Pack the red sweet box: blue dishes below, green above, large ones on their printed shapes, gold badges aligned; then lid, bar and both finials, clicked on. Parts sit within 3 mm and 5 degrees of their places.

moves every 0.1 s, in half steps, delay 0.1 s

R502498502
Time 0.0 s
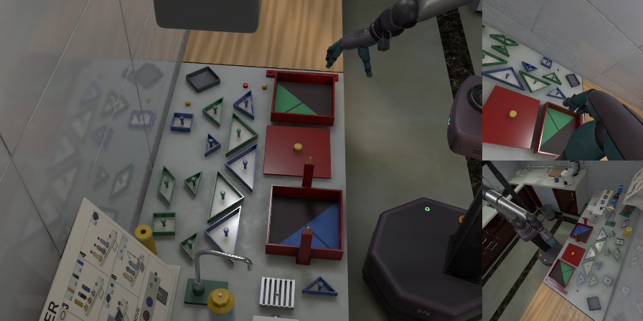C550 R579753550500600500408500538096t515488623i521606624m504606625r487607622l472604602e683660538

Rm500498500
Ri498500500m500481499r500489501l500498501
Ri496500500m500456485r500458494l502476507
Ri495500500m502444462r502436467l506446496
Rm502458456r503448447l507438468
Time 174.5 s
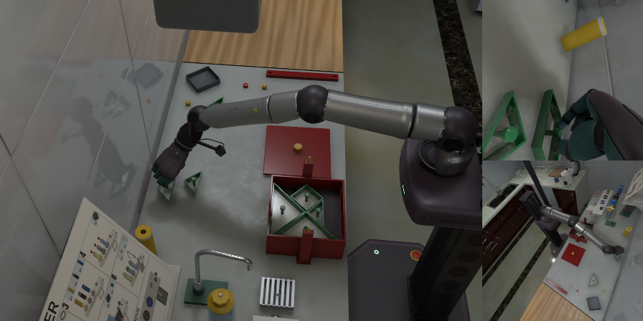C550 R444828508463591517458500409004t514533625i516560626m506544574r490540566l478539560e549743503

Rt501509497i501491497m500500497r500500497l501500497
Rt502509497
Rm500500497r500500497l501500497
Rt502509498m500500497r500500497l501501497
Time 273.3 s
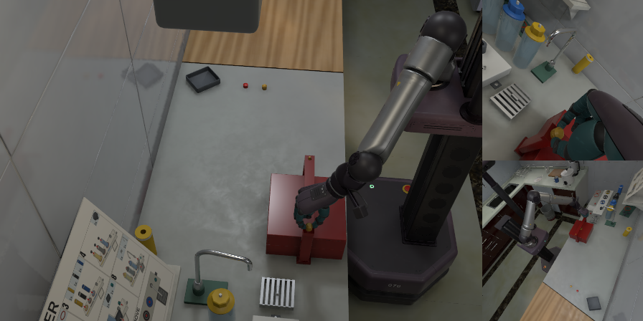C550 R545792443500600501400500490005t515532624i515560626m506544571r490540563l479539557e618689506

Ri502489496m500500497r500500497l501501497
Rm500500497
Rm500500497r500500497l500500498
Rm500500497l500500498
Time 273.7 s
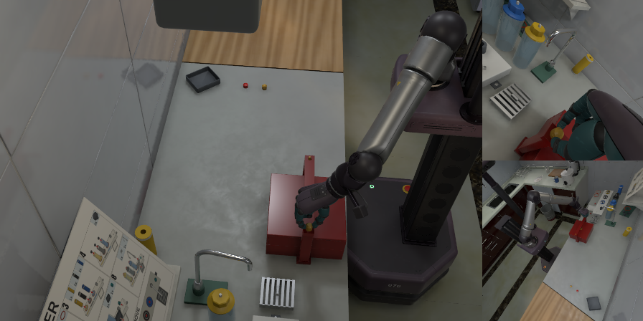C550 R545792443500600501400500490005t515532624i516560625m507544568r490540561l479540554e618689506

Rt501509497i501491497
R502492500t500503499i500497499m500500501r500500501l500501500
Rt500499500i500501500l500500501
Rt500497500i500503500
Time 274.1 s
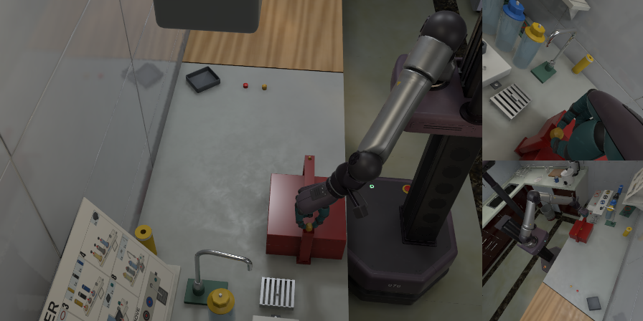C550 R545791443499600501400499490007t515531624i515561625m507544568r490540560l478540554e618689506

R503494504t500496500i500504500
R501486506
R495472509t500499500i499504500m500500502r500500502l501500502
R475462524r500500503l500500503
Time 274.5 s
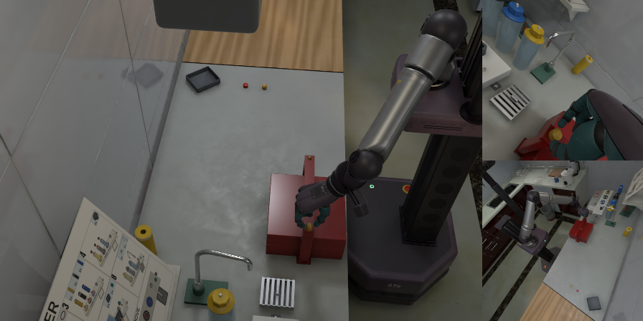C550 R544789443499600501400499490012t515527624i515565625m507544569r490540562l479540555e618688507

R452458542m500500502r500501503
R424464564500502500500m500500502r500500502
R407474580m500500502r500500502l500500502
R396484592500504500500m499500502r500500502
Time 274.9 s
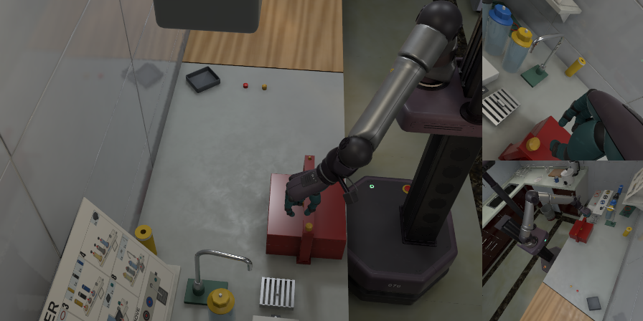C550 R533784453499600501400500491013t515528624i515567625m507544572r490540565l478540558e613685512

R393488599t500499500m499500502
R396492604500504500500r500500501l501500501
R399496608498504500500m500500502
R403500611498506500500
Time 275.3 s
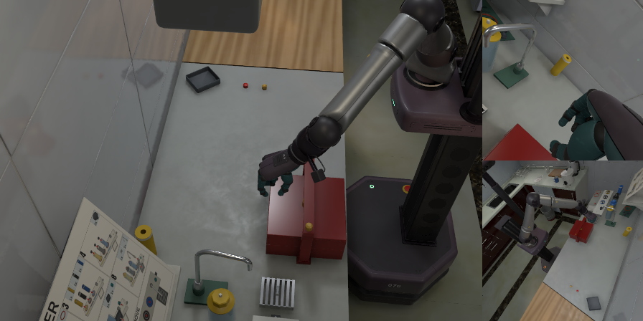C550 R516783468500600500400500493013t515527624i515567625m506544574r490540566l479540559e605684519

R407502613l500499501
R412502618500504500500
R417504621500504500500
R422506627500504500500
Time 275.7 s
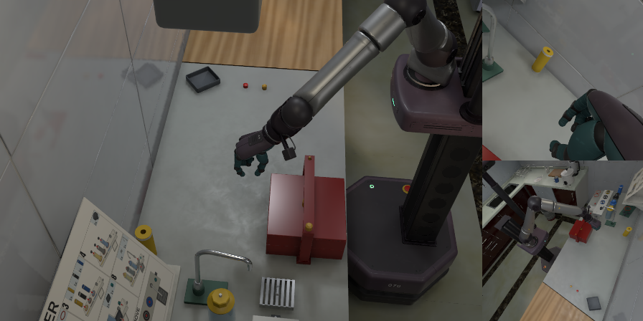C550 R504783484500600500400500495013t515527624i515567625m506544574r490540566l479539560e596684527

R428508630500504500500
R437508635500506500500
R443510636
R452512640500506502500
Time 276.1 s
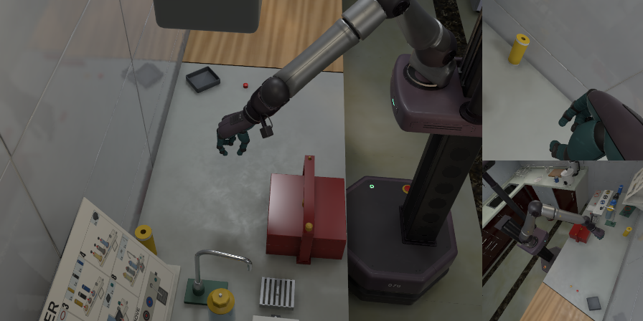C550 R493785504500600500400500498013t515527624i515567625m506544574r490540566l479539560e589684537

R460514641
R471514644498504500500
R479514647498504500500
R489518647500506500500
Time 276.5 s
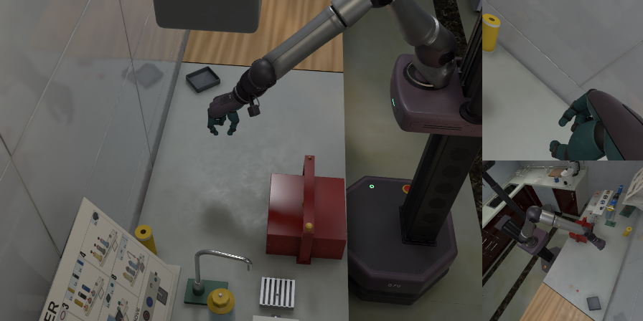C550 R487787526500600500400500500013t515527624i515567625m506544574r490540566l479539560e585684549

R498520648
R507522646500506500500
R514522648
R524522646498504500500
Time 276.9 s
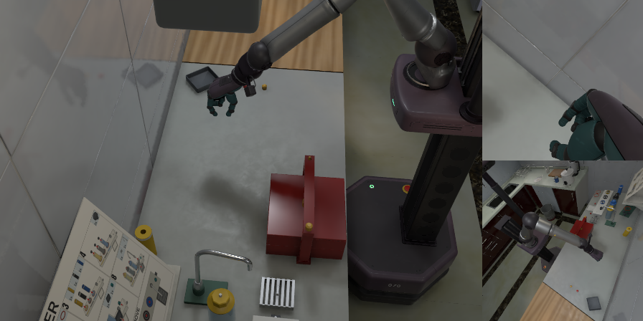C550 R488791552500600500400500503013t515527624i515567625m506544574r490540566l479539560e583683561

R531524643500504500500
R539526640500504500500
R546530637500504500500
R552532636500504500500
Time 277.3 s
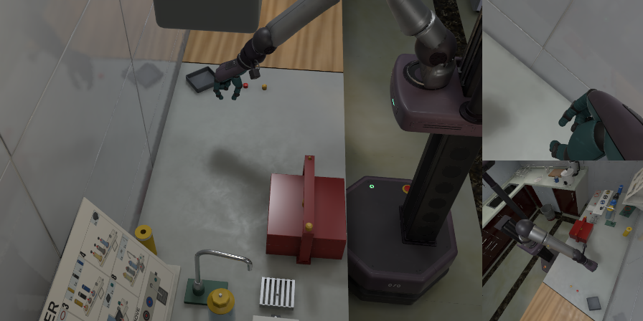C550 R493796573500600500400500505013t515527624i515567625m506544574r490540566l479539560e584682575

R558532635500504500500
R564536630500504500500
R567538628498504500500
R571542623498504500500
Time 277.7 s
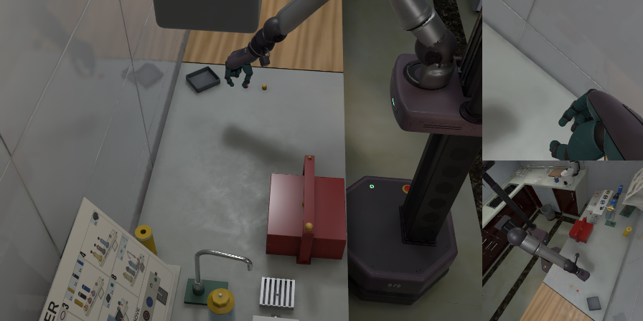C550 R503802593500600500400500507013t515527624i515567625m506544574r490540566l479539560e588683590

R574546620498504500500
R576550616500504500500
R577558610500504500500
R573568598
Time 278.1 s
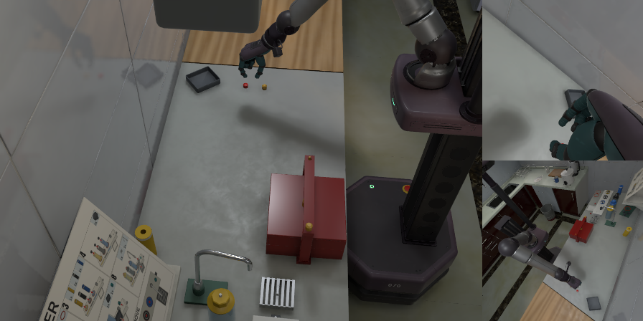C550 R514810611500600500400500510013t515527624i515567625m506544574r490540566l479539560e594686606

R565576585
R549574561500502500500e498544553
R532564538
R517542518
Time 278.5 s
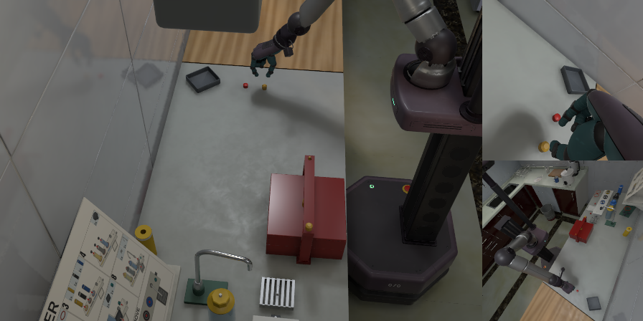C550 R522821621500600499401500511013t515527624i515567625m506544574r490540566l479539560e595693616

hold
hold
hold
R502500500
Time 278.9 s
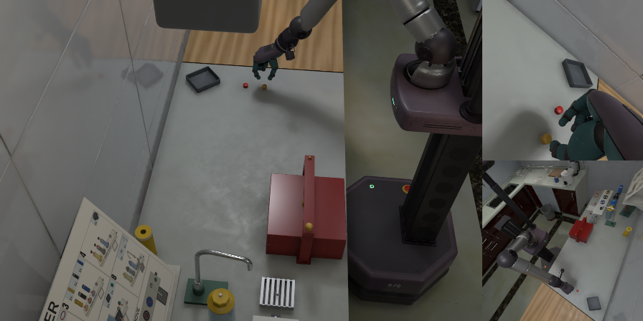C550 R522823621500600500401500511013t515527624i515567625m506544574r490540566l479539560e594695617

hold
hold
hold
hold
